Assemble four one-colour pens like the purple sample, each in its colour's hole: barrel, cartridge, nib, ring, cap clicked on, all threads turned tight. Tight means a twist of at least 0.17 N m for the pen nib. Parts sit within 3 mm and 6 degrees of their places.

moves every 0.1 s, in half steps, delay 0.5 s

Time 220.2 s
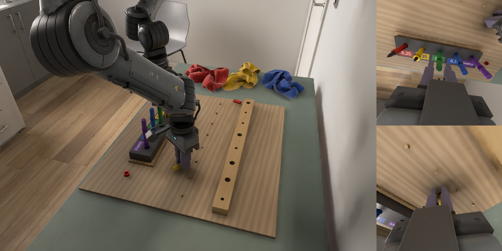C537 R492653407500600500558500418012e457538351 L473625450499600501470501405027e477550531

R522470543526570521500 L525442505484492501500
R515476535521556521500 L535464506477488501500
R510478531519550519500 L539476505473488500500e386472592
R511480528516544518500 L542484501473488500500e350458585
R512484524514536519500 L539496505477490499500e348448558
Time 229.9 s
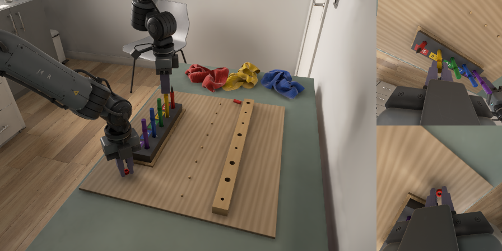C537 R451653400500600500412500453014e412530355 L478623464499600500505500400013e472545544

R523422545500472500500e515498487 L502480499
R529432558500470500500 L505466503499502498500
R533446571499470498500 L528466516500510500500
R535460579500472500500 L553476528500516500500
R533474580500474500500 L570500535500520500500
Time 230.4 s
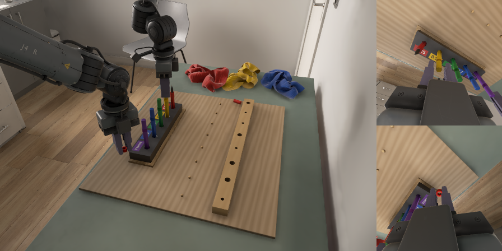C537 R452632402500600500416500446014e410521345 L477625464499600500505500400027e469544544

R531484578500478500500 L577520539500524500500e431476526
R530494581500480500500 L583532543500526500500e420478504
R530498589500480500500 L592538547499528498500
R533502590500482500500 L591540551500528500500
R534506590500482500500 L595540548500528500500
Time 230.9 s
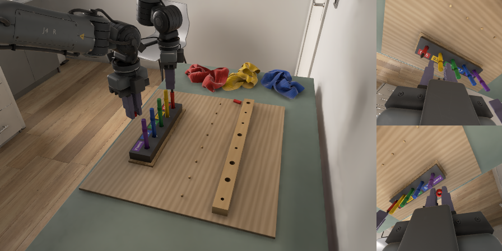C537 R460614419500600500434500425014e419527346 L484618466500600500498500400027e478544548

R533508590501484502500 L593540549499528498500
R534510590500484500500 L593538550499528498500
R530514589500484500500 L593538548502528499500
R531516585502486499500 L594538546499528498500
R527516573502488499500 L584536541499524498500
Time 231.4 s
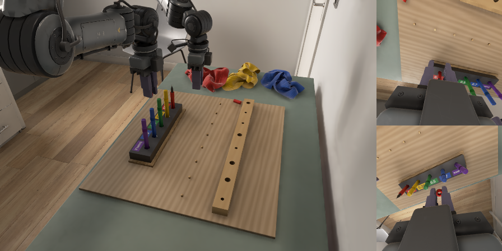C537 R469612442501600500450500413014e439543359 L508627478499600500473500404027e458540546

R521516560500490500500 L567534533500520500500
R515516541500492500500 L549528522500514500500
R510514526 L529522514500508500500
R502510512 L513516507
L505506503501502497500
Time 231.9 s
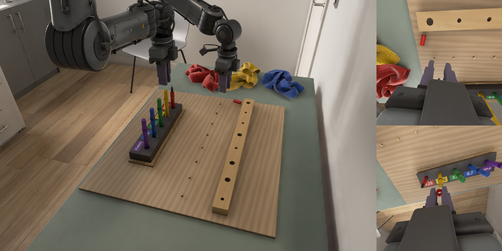C537 R478616467501600500464500407014e447551384 L534638492500600500448500415027e462546533

hold
R500500500 L498500501500500500500
hold
hold
R502508499 L495508506
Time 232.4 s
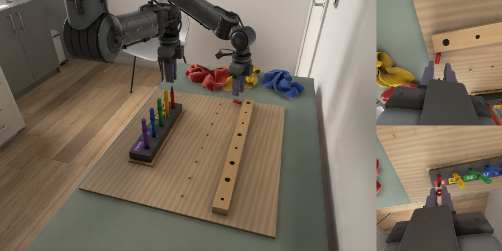C537 R482620478501600500470500405014e450552395 L545645498499600500438500422027e472549530

R502520499 L487520512500498500500
R500530500 L486530515
R498534501 L490534509500498500500
R499532498 L497532503
R499528498500498500514 L501528502500500500473
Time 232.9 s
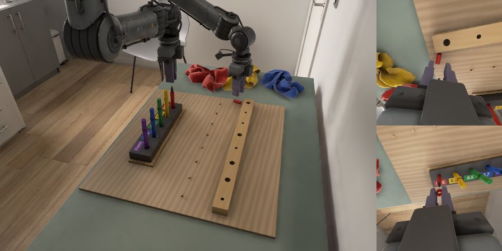C537 R482620478501600500470500405014e450552395 L545645498500600500437500422027e472549531

R500522500 L501520502
R501514502 L500512500
L499508498
hold
R502500499
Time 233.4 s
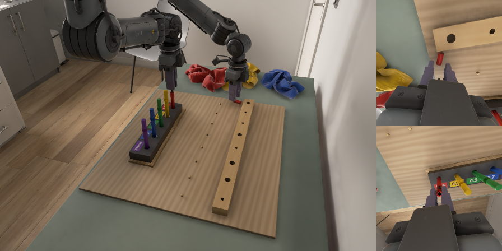C537 R482628478501600500470500405014e448552397 L543653500500600500439500421027e474549531

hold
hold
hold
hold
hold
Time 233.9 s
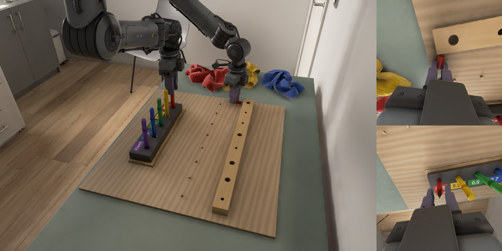C537 R482631478501600500470500404028e448552398 L543656501500600500439500421013e476549531

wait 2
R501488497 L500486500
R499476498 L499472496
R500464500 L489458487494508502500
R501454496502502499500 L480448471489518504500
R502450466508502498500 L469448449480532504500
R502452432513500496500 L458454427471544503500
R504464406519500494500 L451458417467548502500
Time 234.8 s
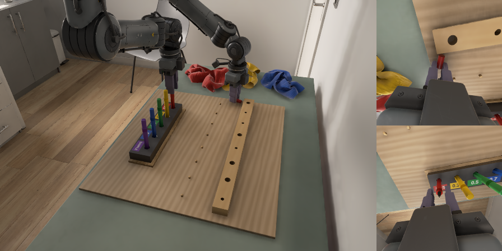C537 R482629478501600500470500404028e448552397 L543654500500600500438500421013e475549531

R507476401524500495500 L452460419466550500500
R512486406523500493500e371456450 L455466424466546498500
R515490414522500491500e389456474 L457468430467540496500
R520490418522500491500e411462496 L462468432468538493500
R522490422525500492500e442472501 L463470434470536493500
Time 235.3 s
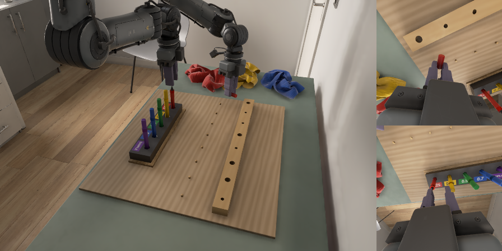C537 R483616468503600508470508405028e445551386 L535641487496598483419486443013e465548528

R528488428529498491500e474482491 L463470436470536491500
R542484439534498489500e504494480 L461466428467538487500
R555480455540500487500 L456462426464538484500
R562480478541500489500 L460464431466532484500
R561484502535498491500 L466468444473526487500e491498492
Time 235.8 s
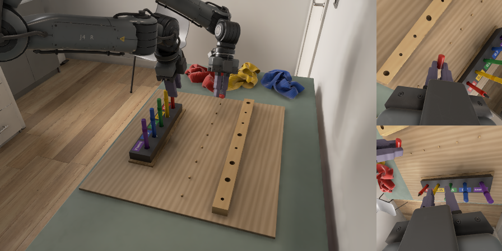C537 R487612444510595530471532410028e414540375 L523631467487590457403480486013e461548520

R548494514525500492500 L477474459482518491500
R530502516515500493500 L485482473488510495500
R512502513 L492492488
R504500505502500499500 L499496496
hold
